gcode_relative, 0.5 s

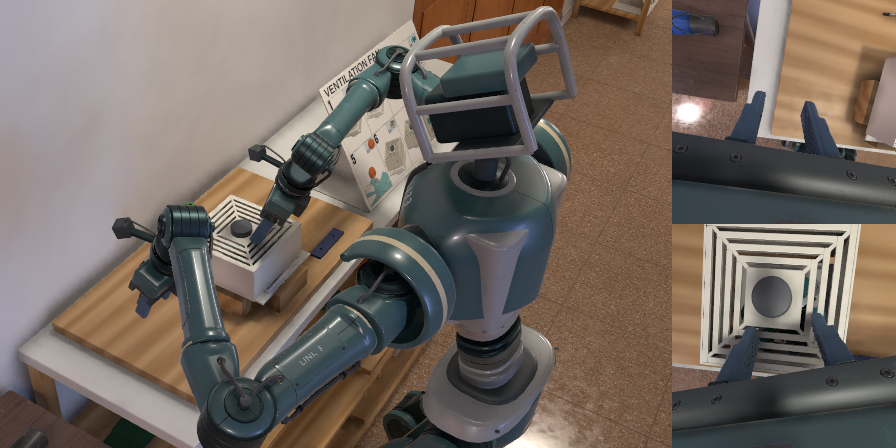R 418 63 164, 42 14 -90, 38 -92 3, 58. L 388 374 224, 37 1 -93, 6 -100 1, 40. Base. Camera -382 1054 1220, 42 -65 -63, -81 -58 6

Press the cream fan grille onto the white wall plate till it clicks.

T1 G91 G1 X15.6 Y9.5 Z-0.7 A0.4 B1.1 C0.1 S57.9
